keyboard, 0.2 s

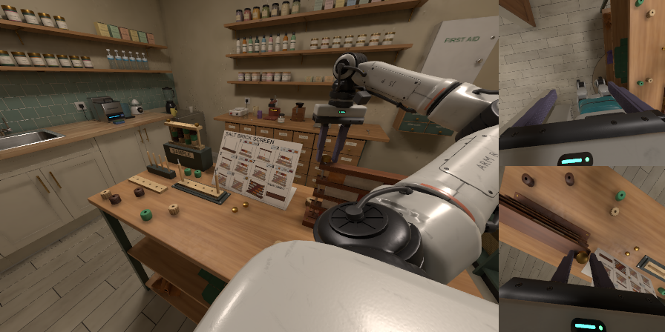R 256 240 496, 0 100 0, -99 0 11, 40. L -299 35 -33, 0 100 0, 46 0 89, 128. Base. Head -63 29. Camera 526, 0 48 88, 100 0 0

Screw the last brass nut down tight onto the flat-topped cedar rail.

R> q4
